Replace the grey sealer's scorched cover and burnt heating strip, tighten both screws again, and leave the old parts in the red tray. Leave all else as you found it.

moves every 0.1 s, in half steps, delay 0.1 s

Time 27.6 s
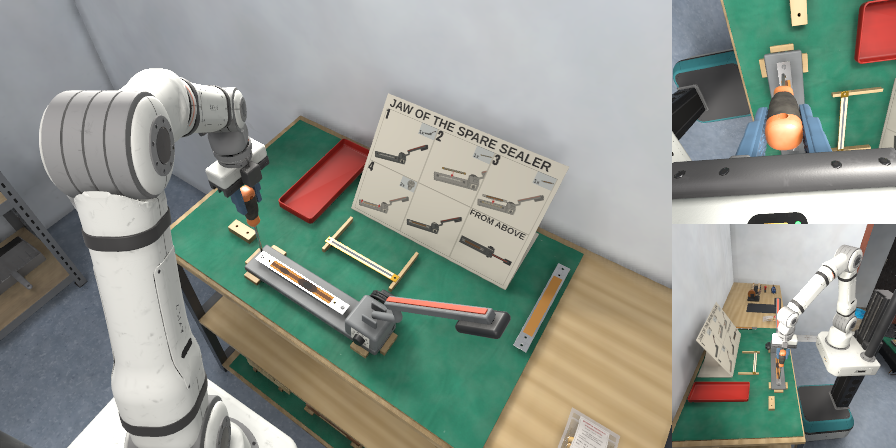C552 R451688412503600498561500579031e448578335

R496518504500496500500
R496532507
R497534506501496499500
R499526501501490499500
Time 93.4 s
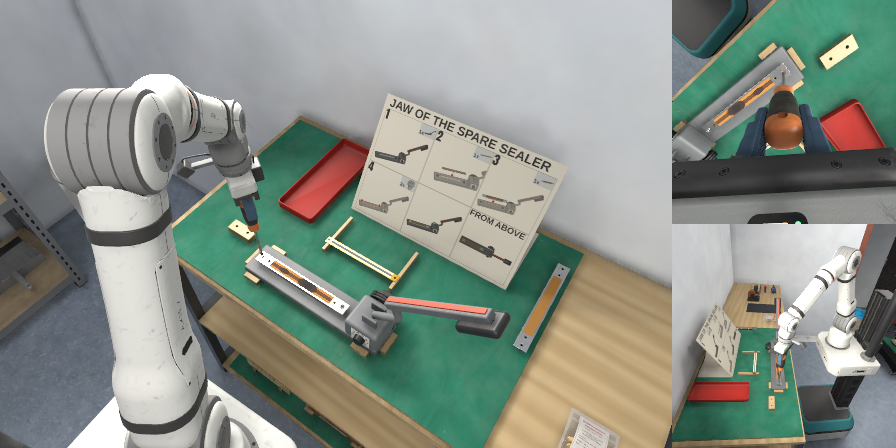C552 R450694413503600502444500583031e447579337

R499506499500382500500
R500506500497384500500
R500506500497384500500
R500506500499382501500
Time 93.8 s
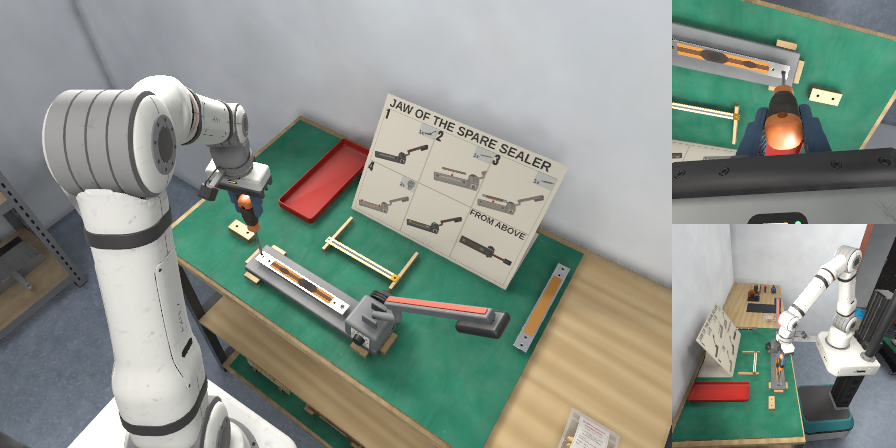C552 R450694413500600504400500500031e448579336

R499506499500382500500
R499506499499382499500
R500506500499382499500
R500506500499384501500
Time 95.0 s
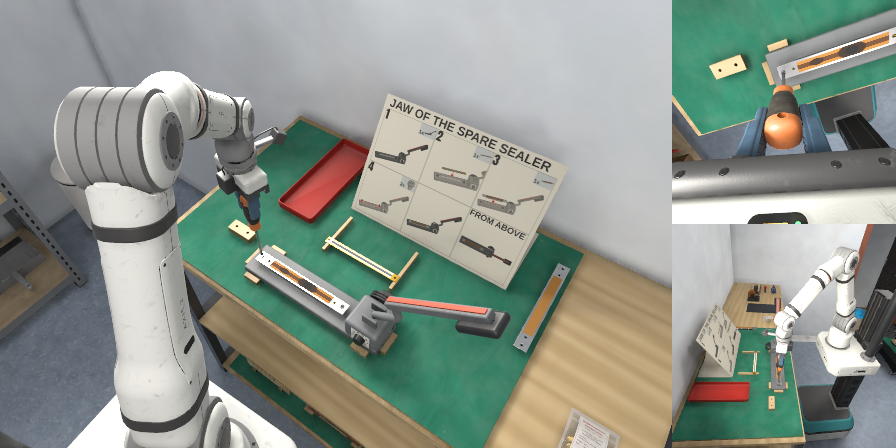C552 R450694413498600497580499440031e448580339

R500506500500474500500
hold
hold
R500496500
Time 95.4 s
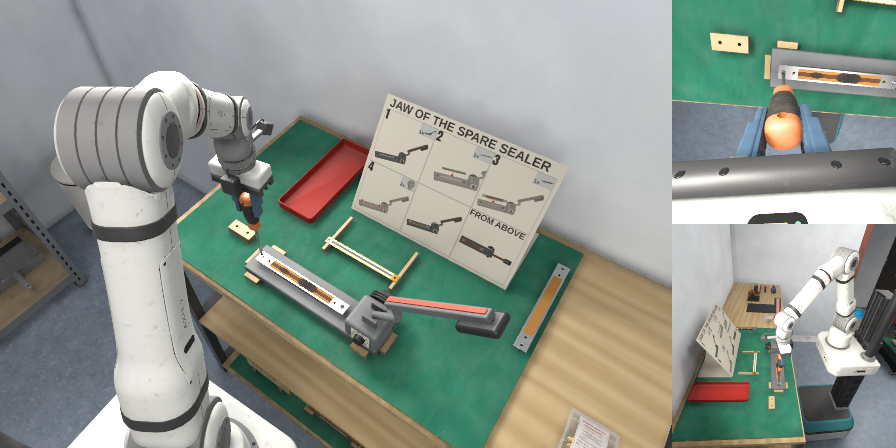C552 R450694413499600496591499458031e448580339

R500490500500508500500
R500490500500548500500
R500494500500590500500
R500498500501610499500
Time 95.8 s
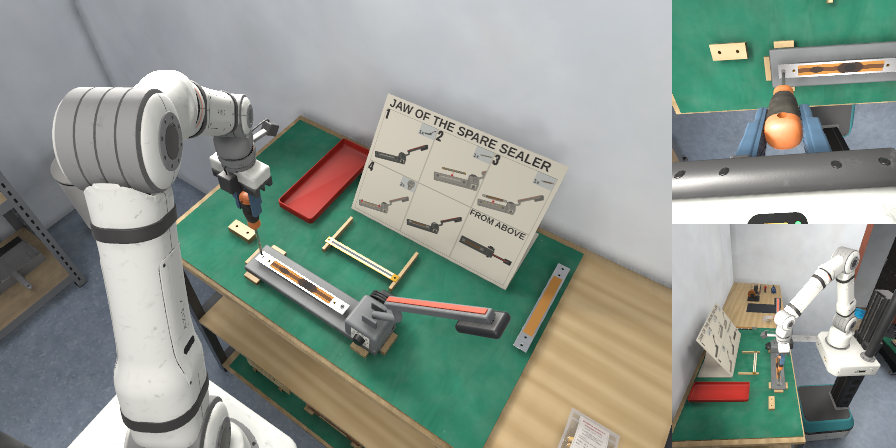C552 R450693413497600497570499429031e449580338

R500500500501616499500
R499498499503616500500
R500498500503614500500
R500500500500614500500
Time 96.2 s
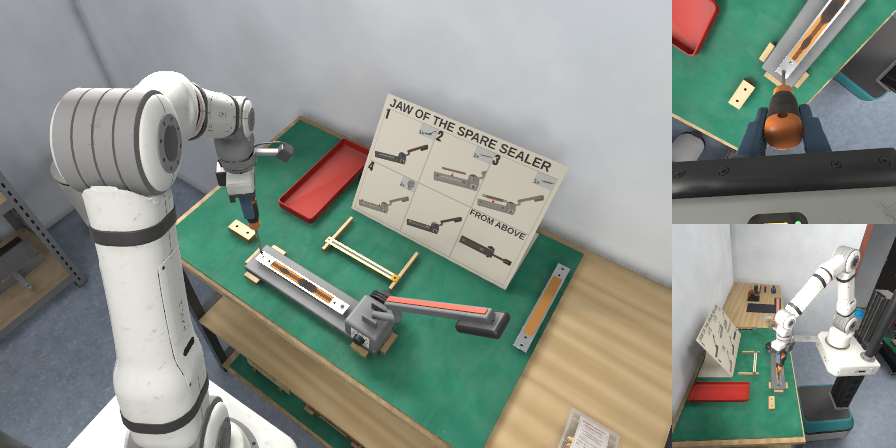C552 R450693413497600501481500402031e449579337

R500500500500616500500
R500500500500616500500
R500498500501616499500
R500498500501616499500
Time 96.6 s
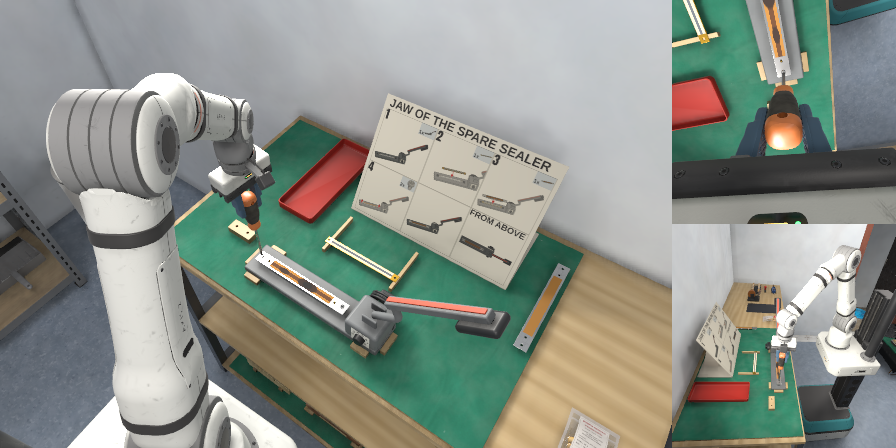C552 R450693413498600503418500443031e448579336

R500500500501614501500
R500500500501614501500
R500500500500616500500
R500498500501616499500
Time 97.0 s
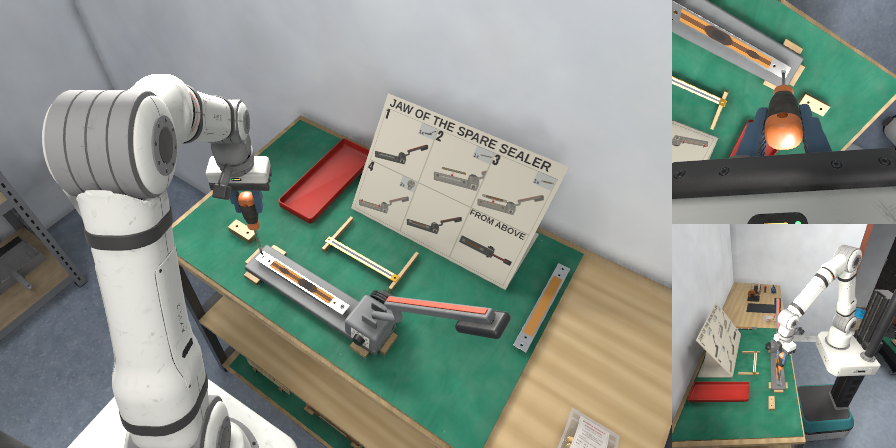C552 R450693413501600503407500536031e448579336

R500498500501616499500
R499498499503616500500
R500500500501614501500
R500500500500614500500
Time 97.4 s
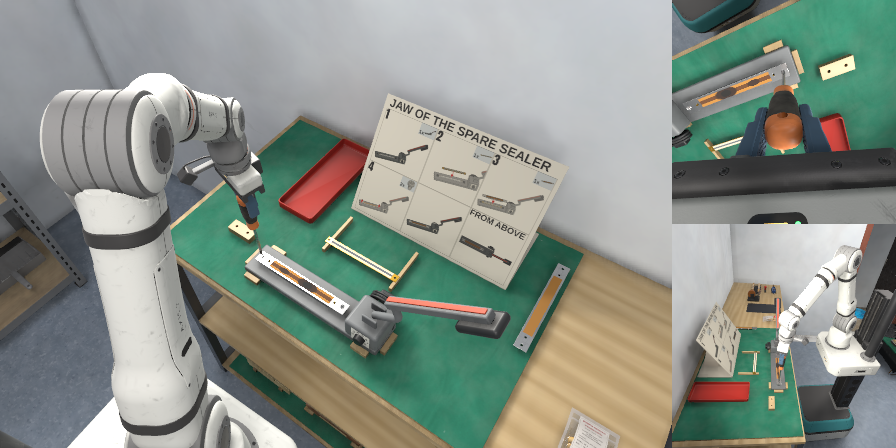C552 R450692413503600502456500590031e447579336

R500500500500616500500
R500500500501616499500
R501500499501608499500
R500508500501568499500
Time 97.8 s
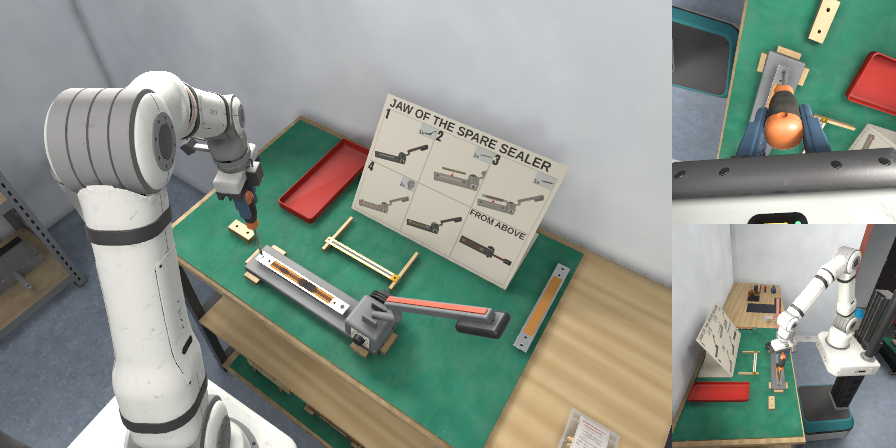C552 R450693413504600498539500592031e447580338

R500514500500516500500
R500510500500456500500
R500506500500408500500
R500506500499386501500
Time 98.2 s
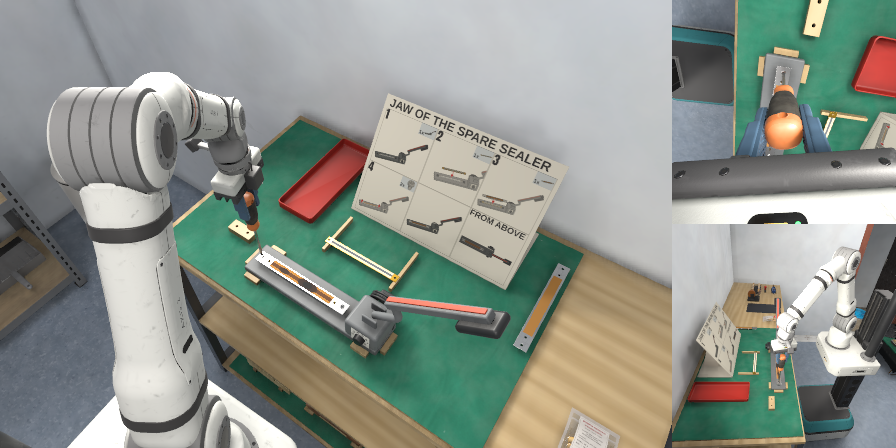C552 R450694413504600499516500599031e447580338

R500506500499382501500
R500506500499384501500
R500506500500384500500
R500506500499382501500
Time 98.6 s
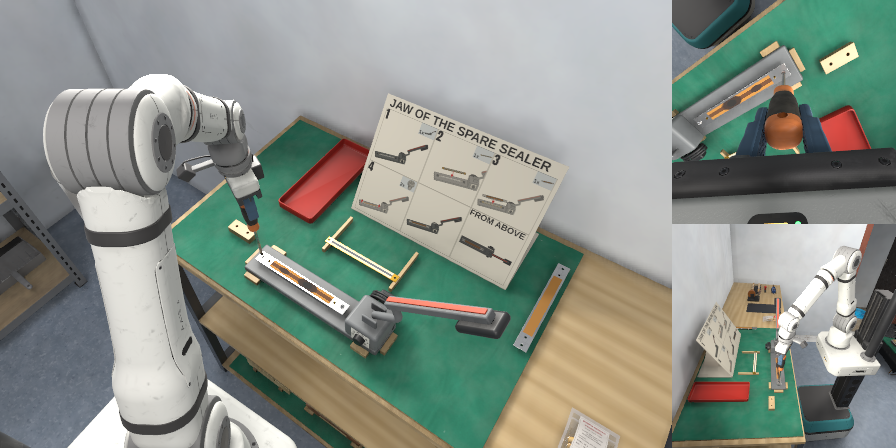C552 R450694413503600503435500576031e447579337

R500506500499382501500
R500506500500382500500
R499506499500382500500
R499506499499382499500
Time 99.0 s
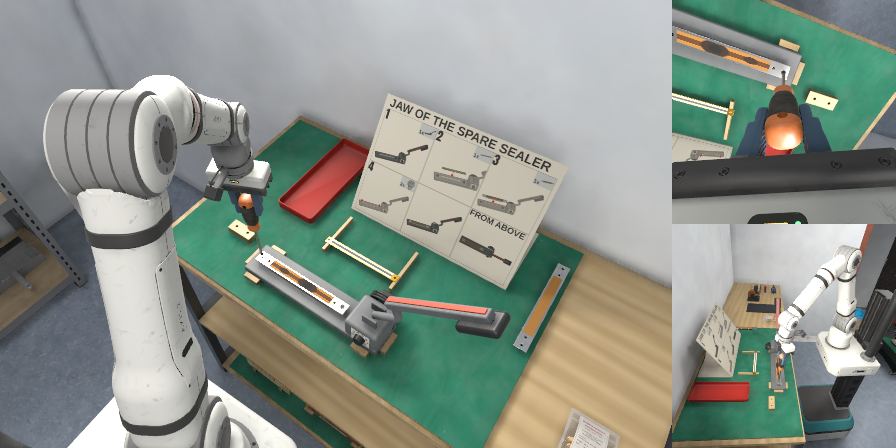C552 R450694413500600504400500499031e448579336

R500506500497382500500
R500506500497384500500
R500506500500384500500
R499506499500382500500
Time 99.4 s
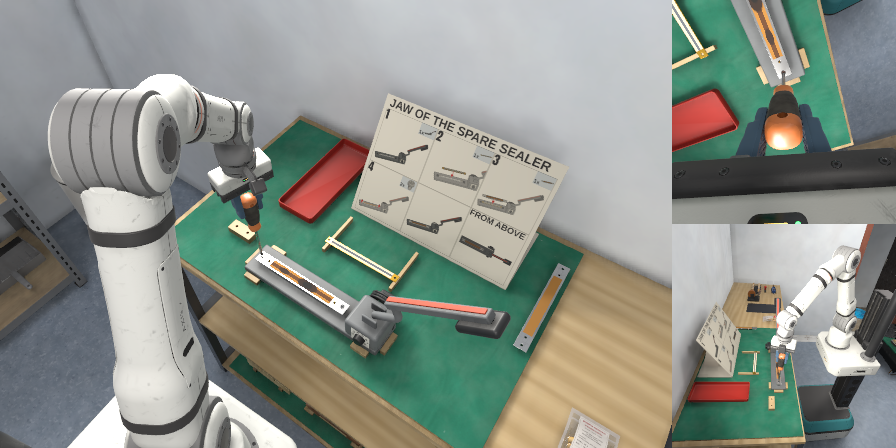C552 R450694413497600502436500423031e449579337

R500506500500382500500
R500506500499382501500
R500506500500382500500
R500506500500382500500
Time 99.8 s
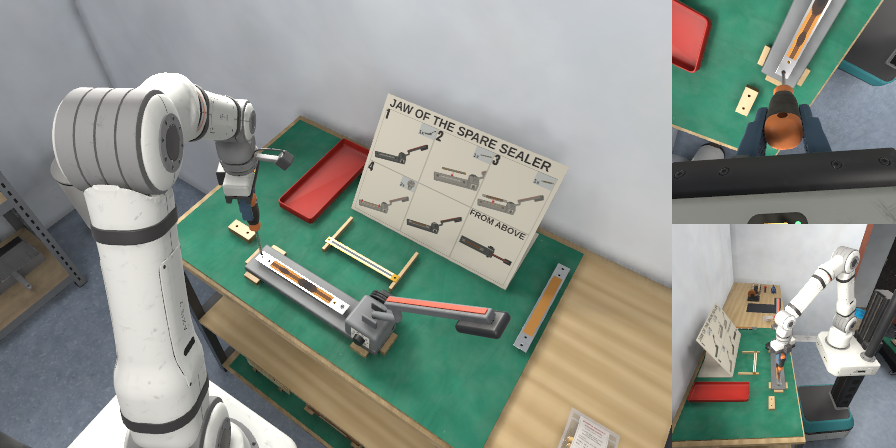C552 R450694413496600499517500402031e449580338

R500506500500382500500
R500506500499382501500
R500506500499390501500
R500506500500432500500
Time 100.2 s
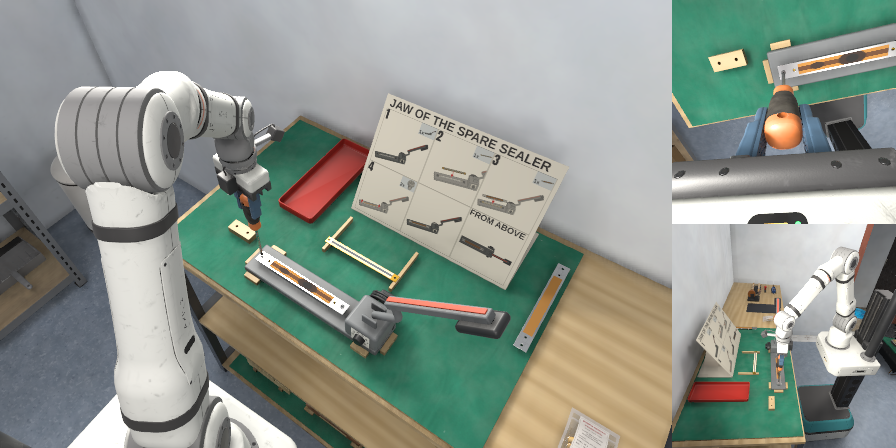C552 R450694413498600496585500448031e448580340

R500506500500474500500
hold
hold
R499490499
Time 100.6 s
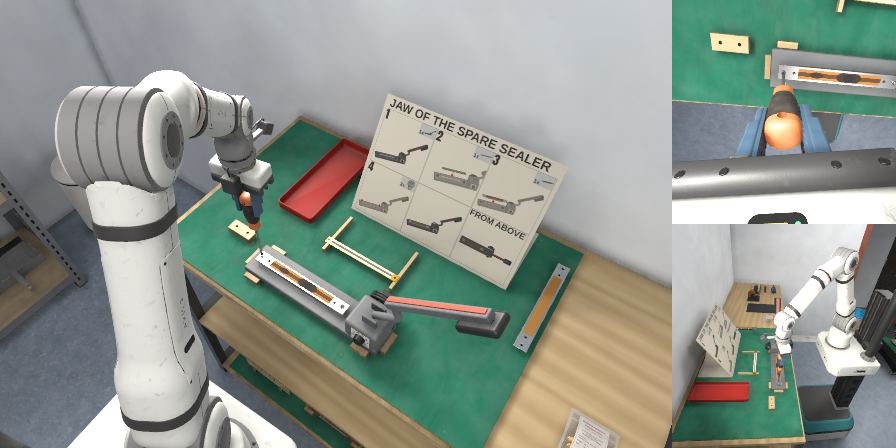C552 R450694413499600496591500458031e448581340

R504478496501506501500
R536470479501544504500
R570474463501584507500
R590482455501604510500
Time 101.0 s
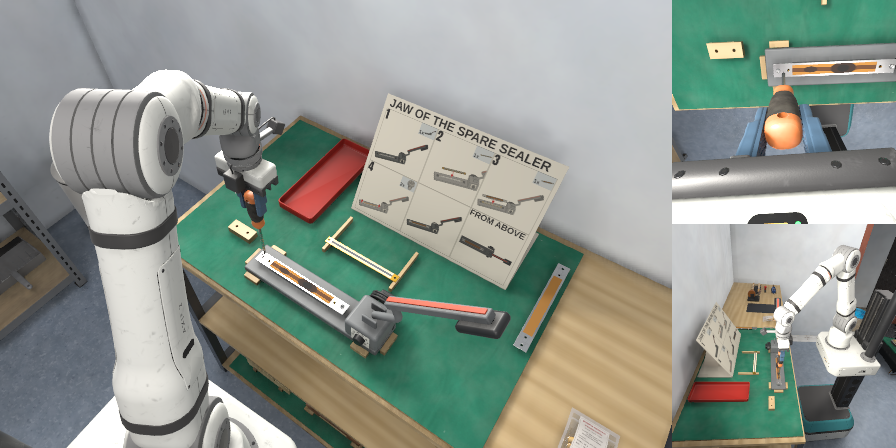C552 R457689409494600498572503431031e452578333

R595492455500608511500
R595498458497610511500
R598500461494610511500
R597502465494610511500
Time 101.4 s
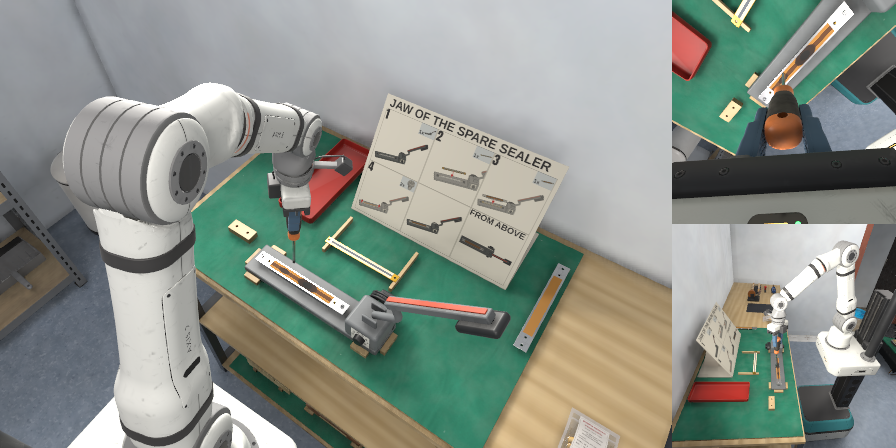C552 R479688400486599505497504400031e459576326

R595504469493612513500
R594506473490612515500
R592508477488610517500
R591510482488610517500
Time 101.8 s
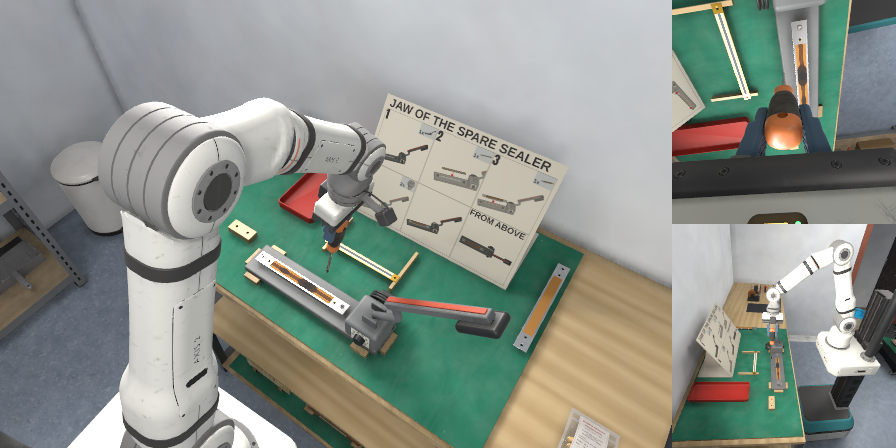C552 R499689394481597512424493436031e468577325

R588510484486610517500
R586514489483610520500
R585516493481610521500
R582516498481610521500
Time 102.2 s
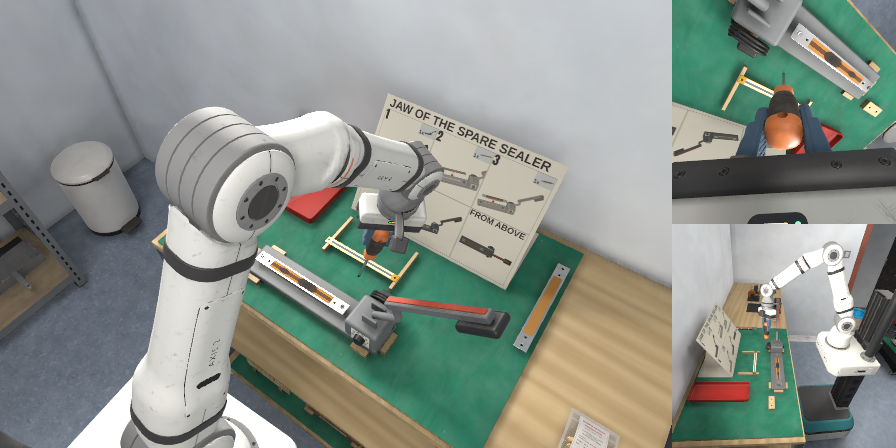C552 R519692392478596517404476515031e479581327

R579516501481610524500
R576520504478608527500
R575524508476608526500
R572524517476608526500
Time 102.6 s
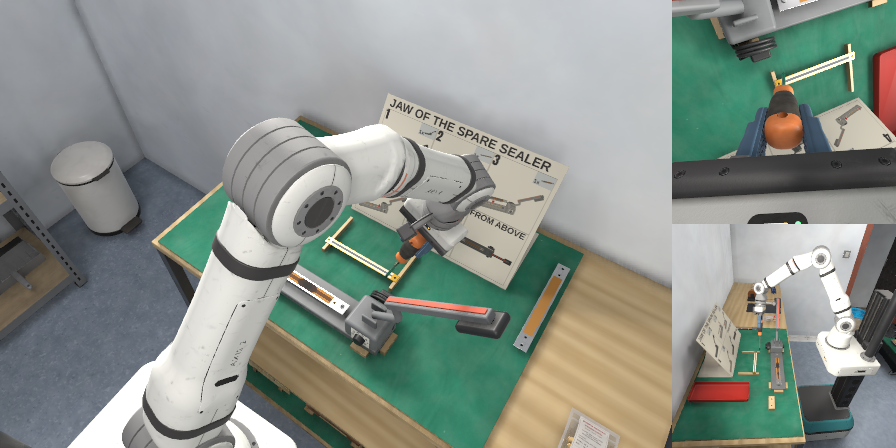C552 R536697393475595520452470583031e491588331

R569526519474606528500
R568530524474606531500
R562534529474602531500
R549534530476588526500
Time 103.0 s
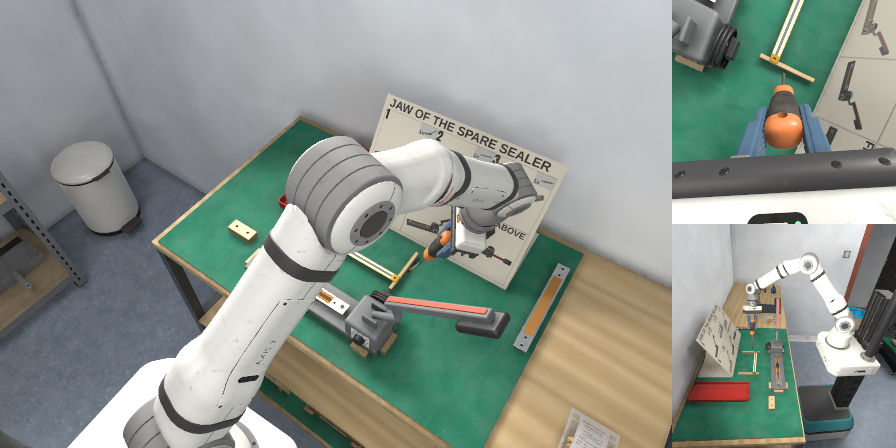C552 R550703398469592523531487594031e504600337

R535532525481568521500
R518520513489538511500
hold
R499498501501502499500
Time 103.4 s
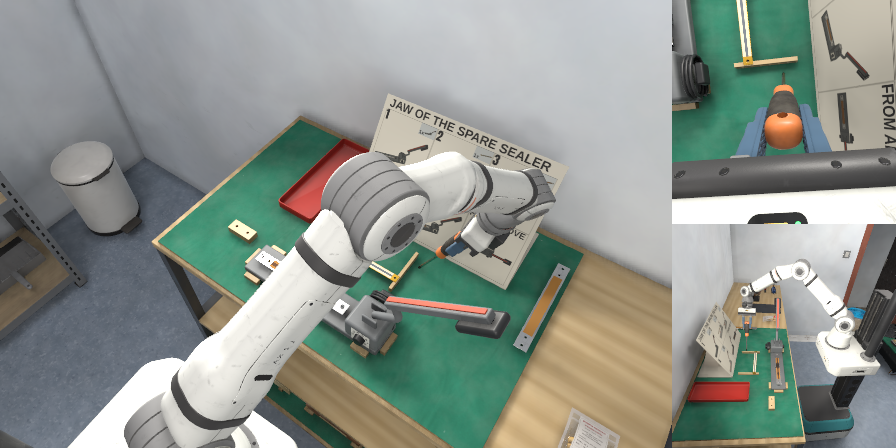C552 R555708401467591524560501580031e510606340

hold
hold
R524514482490500487507
R547530463479500473500
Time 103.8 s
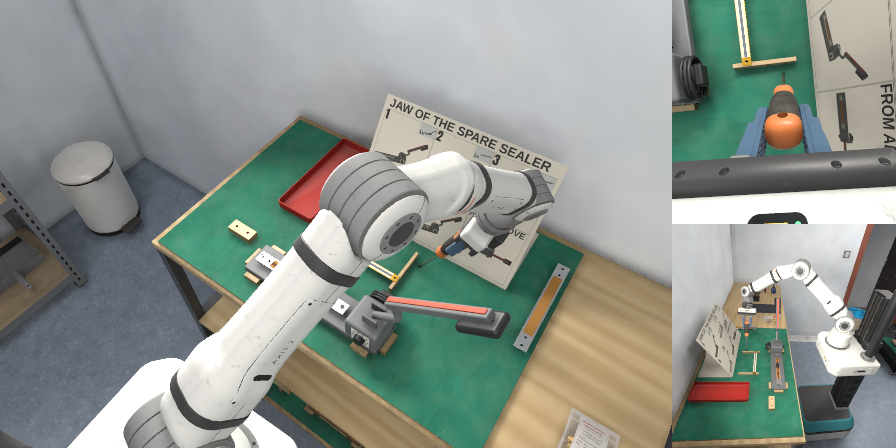C552 R556708400470593523560500580032e509606339

R560550453472500463500
R557558456468500458500
R550562463468500458500
R544566465468500461500
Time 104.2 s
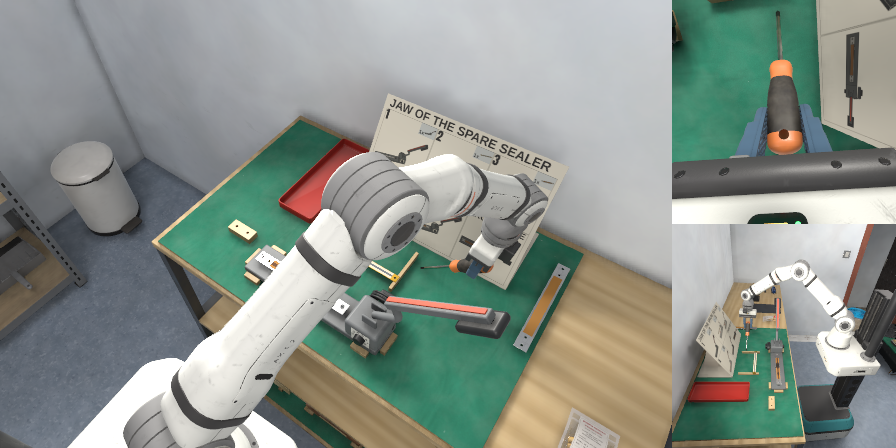C552 R568719391496600503561500579032e510608342

R540574470469500463500
R533574476471498461500
R521568485474498464500
R513560490479498470500
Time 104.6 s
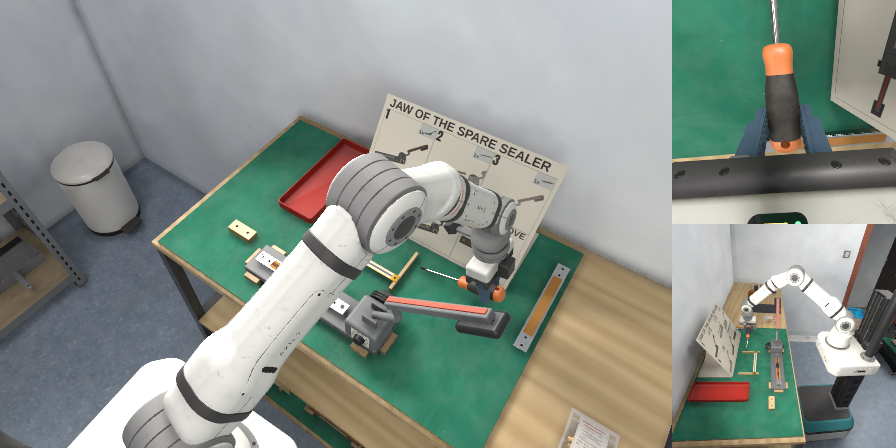C552 R575735386522596483561500579032e511616350

R509548494483498477500
R504536499488500481500
R501518499492500489500
R499506499
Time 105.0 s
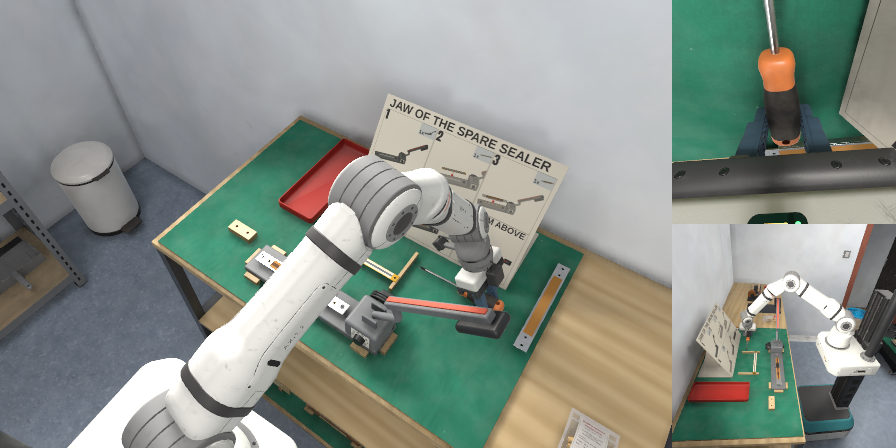C552 R577742385534591474561500579031e510622355

hold
hold
R499504499500500500513
hold
hold
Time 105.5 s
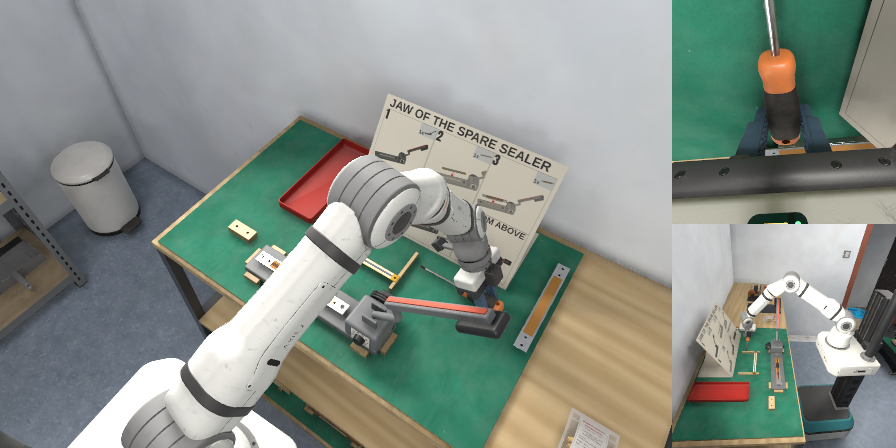C552 R577742385534591475561499579034e510622355

hold
hold
hold
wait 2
R487466510
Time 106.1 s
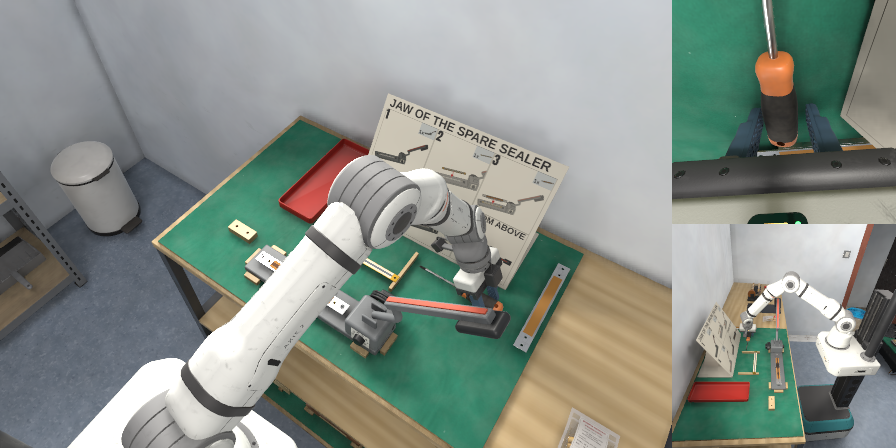C552 R577743385534591474561500579045e510622355

R469434519496492501476
R435436527486458508500
R408462531474420517500
R396480528467400521500
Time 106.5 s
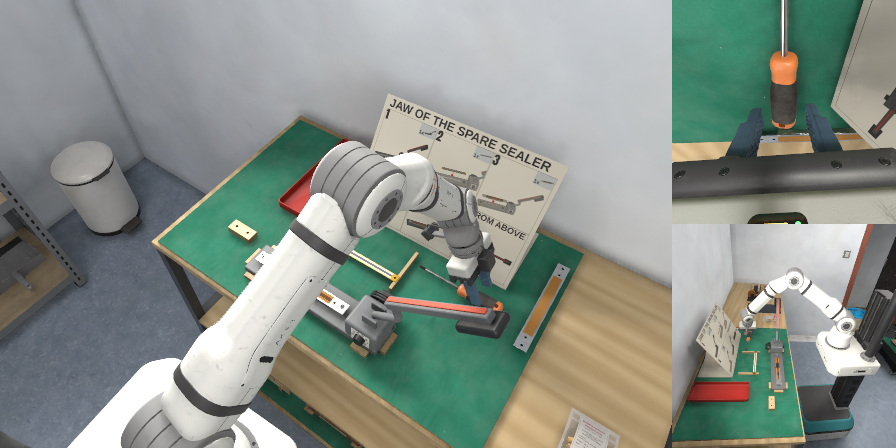C552 R566732389536590476542508590037e500611355

R394486522466396519500
R396488517466396519500
R401490513463396519500
R405494508463396516500
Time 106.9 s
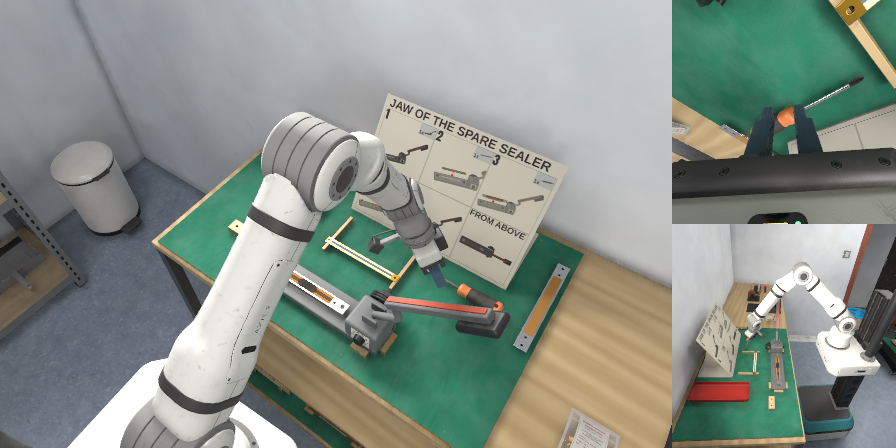C552 R544729394540590482464533587021e487602356

R409494504463396514500
R415494499462396512500
R419494494460396511500
R424494490459396509500
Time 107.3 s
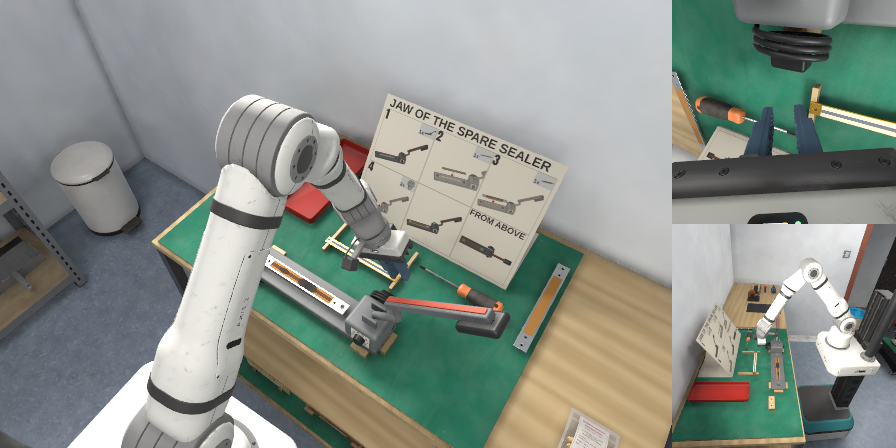C552 R524727394543590490413544524021e476595355

R427494485460396508500
R431496480462396506500
R437498475460396505500
R441498471459396501500
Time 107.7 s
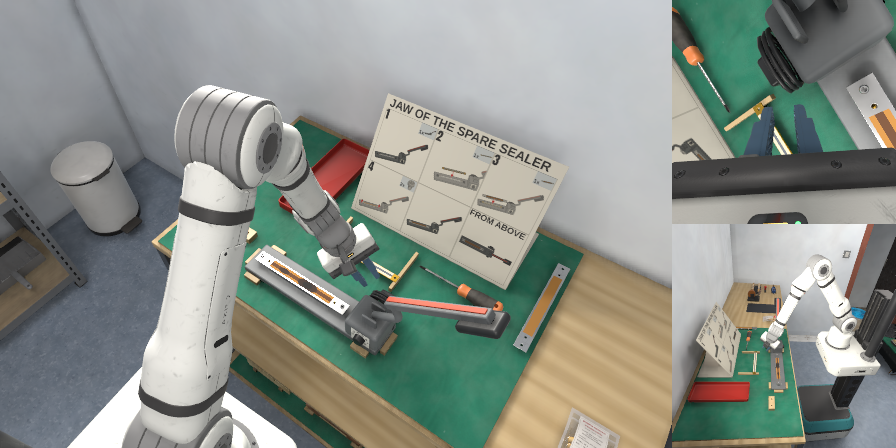C552 R509726391544590497425535443021e467590351

R447498465460396499500
R454502458459396498500
R461506457462402498500
R474508467473432498500
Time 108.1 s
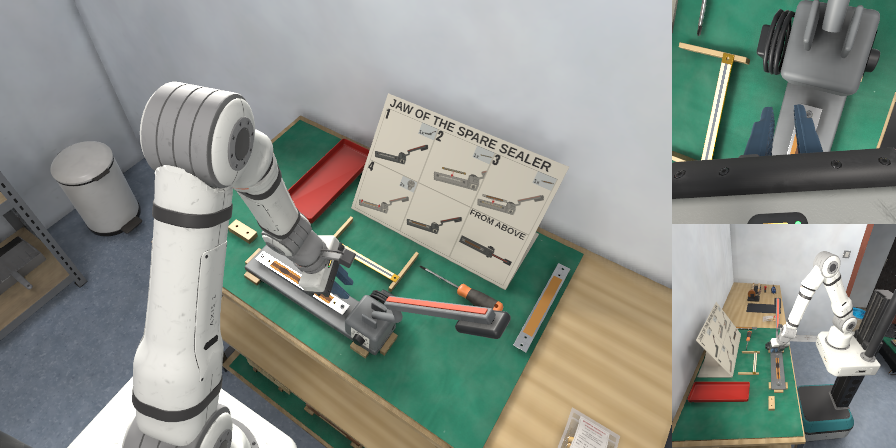C552 R498726383544590505491510401021e462586347

R488510481487462498500
R496508493494484500500
hold
hold
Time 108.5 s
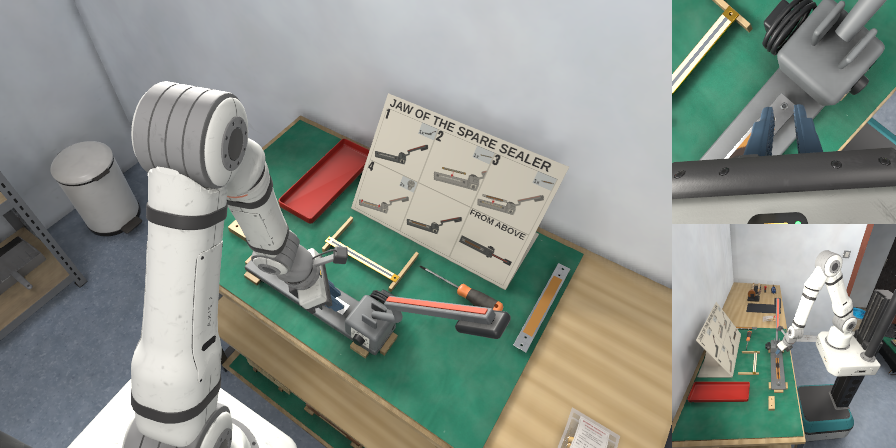C552 R495728379543590507518500402021e462586347

R516514502
R528526503
R521524505
R507514502
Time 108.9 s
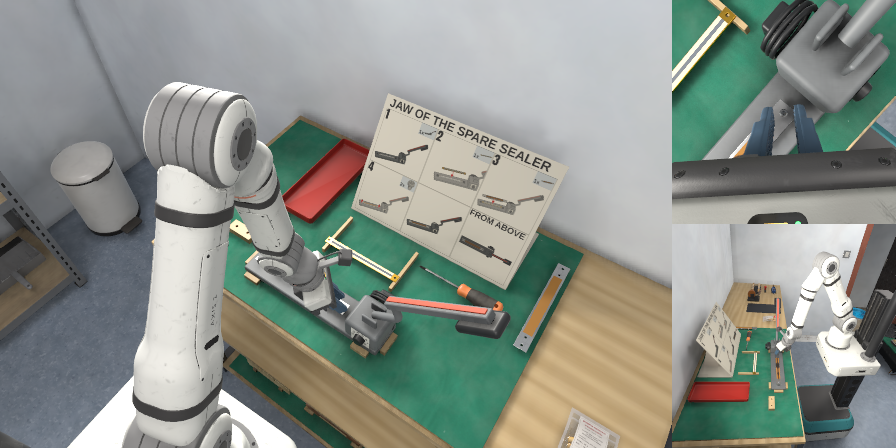C552 R499732380543590507517500401021e466589351

hold
hold
R500500500
R500500500500500500487
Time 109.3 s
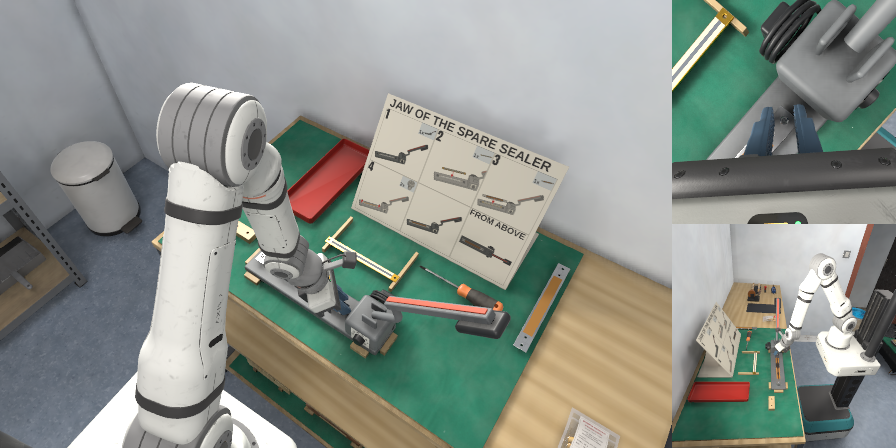C552 R499733380543590507517500401021e466590352

hold
hold
hold
hold
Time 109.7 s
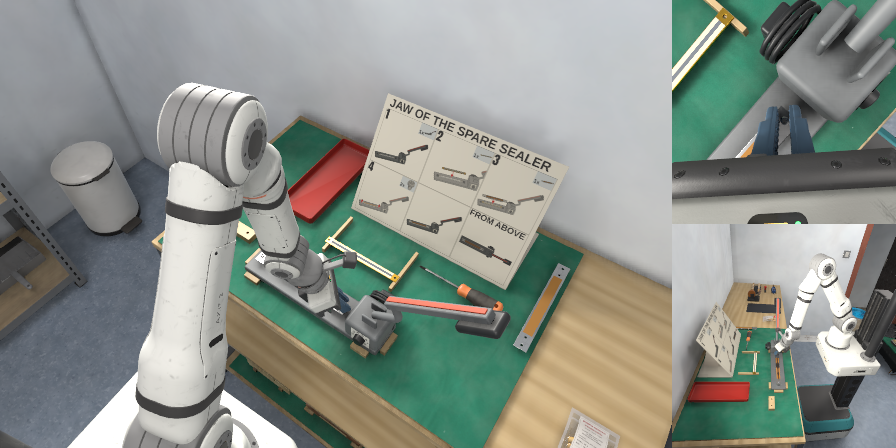C552 R499733380543590507517500401008e466590352

hold
R499500499500500500497
hold
hold
R500498500500484500500
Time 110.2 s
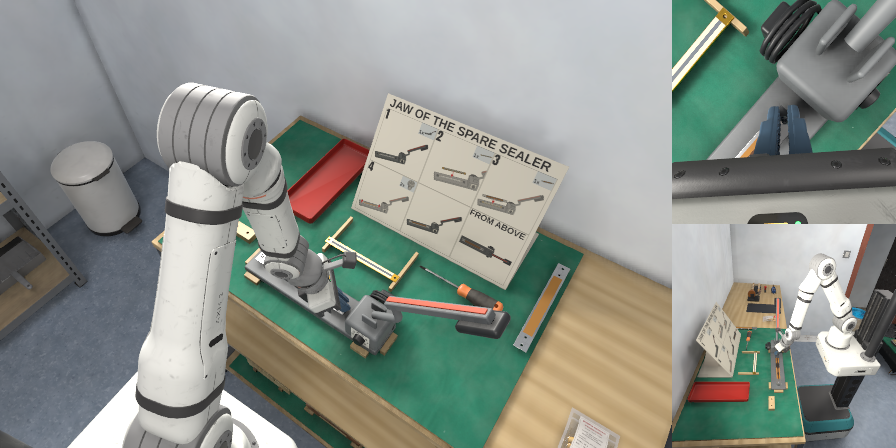C552 R499733380543590507517500401008e466590352

R499496501500472500500
R499490501500476500500
R499486499500486500500
R500490500
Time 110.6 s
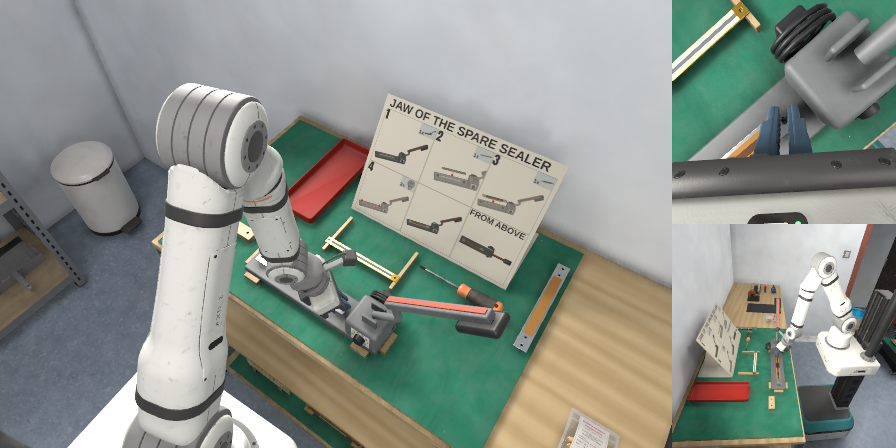C552 R499731380542590514533500406008e467588349

R500496500500498500500
hold
hold
R500490500
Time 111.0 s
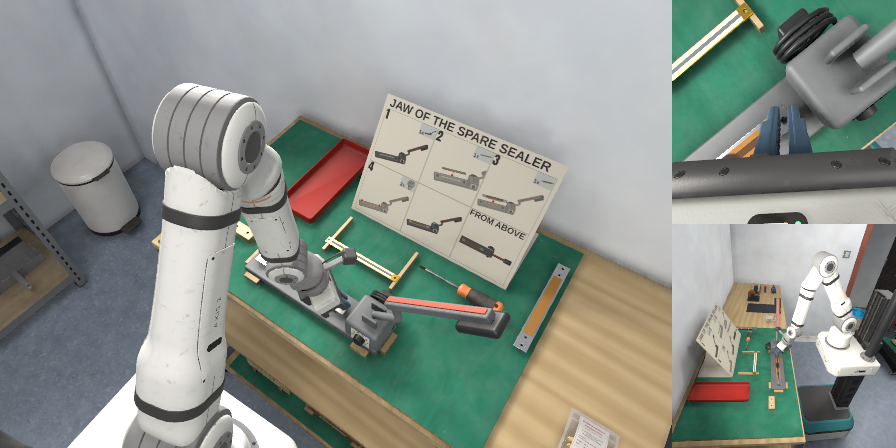C552 R499731380542590515534500406008e467588348

R494480506500498500500
R463468531500488500500
R430464560500478500500
R410472576500474500500
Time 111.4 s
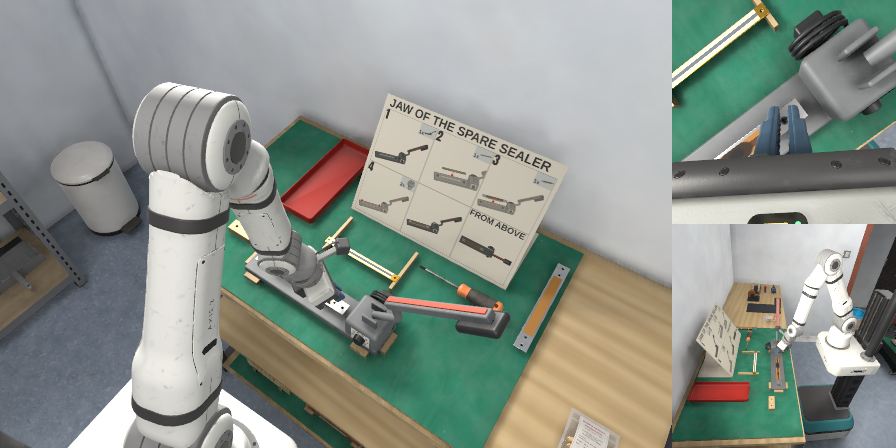C552 R489724389540590519544500410008e460584345

R403486580500474500500
R400496583500472500500
R398504585500472500500
R400510583500474503500
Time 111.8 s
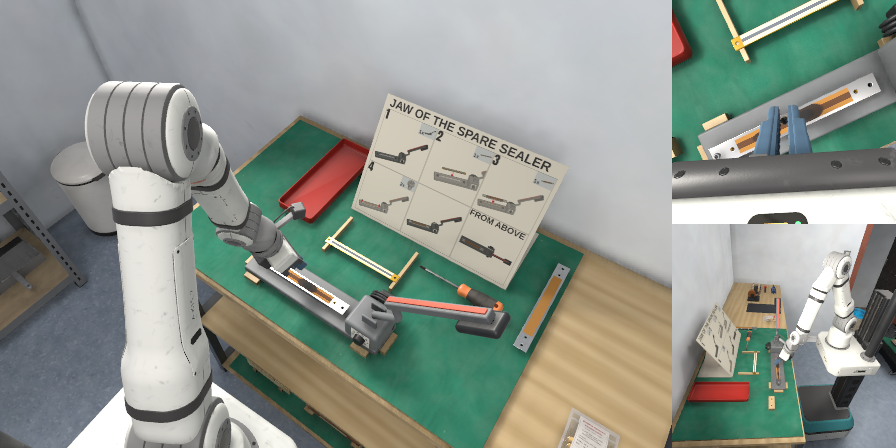C552 R469723404536590526559499419008e448586349

R401516582500474503500
R402522583500472500500
R403528580500474500500
R408534575501476501500
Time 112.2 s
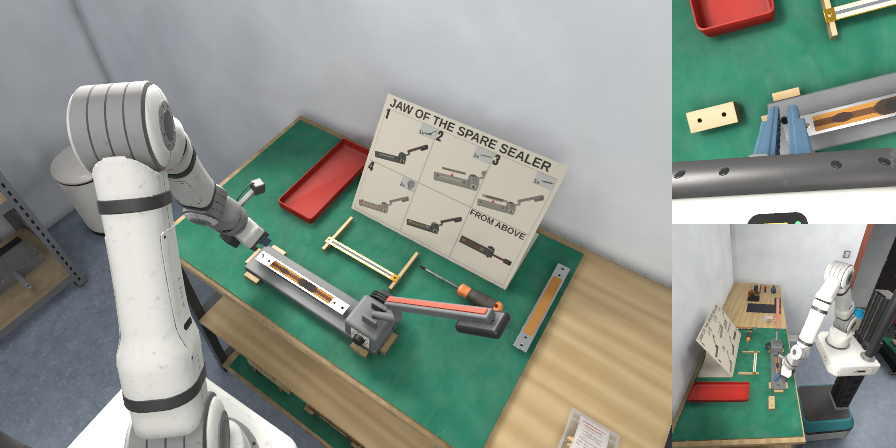C552 R448728422530590531574499432008e437593358

R421536565501480501500
R451526542501486501500
R480514519
hold
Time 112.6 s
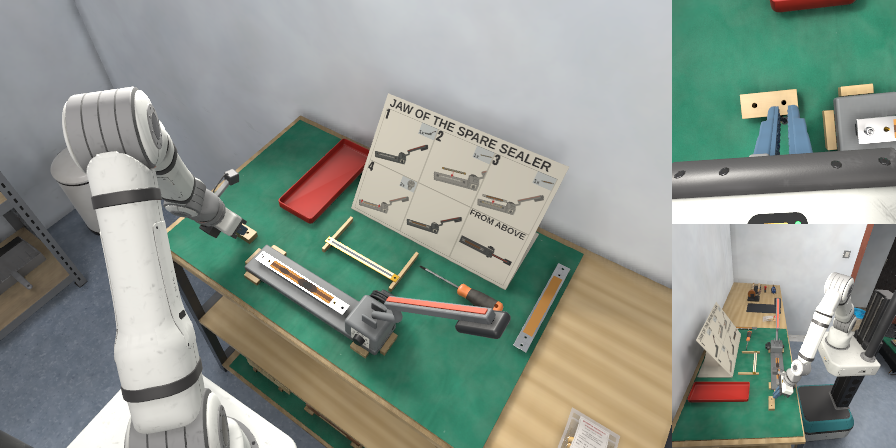C552 R436733431526590535580500440008e431600364

hold
hold
R515508513
R526514524
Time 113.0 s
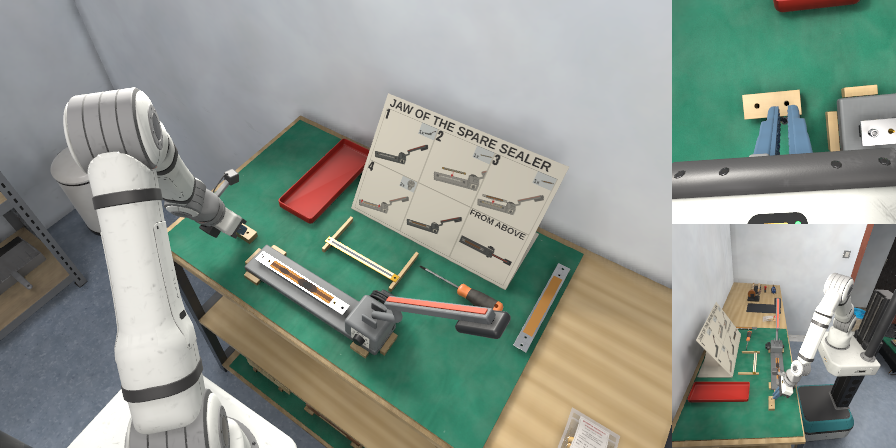C552 R437734432526590535580500440008e432601365

R521514519
R506508506
R499504499
R500506500
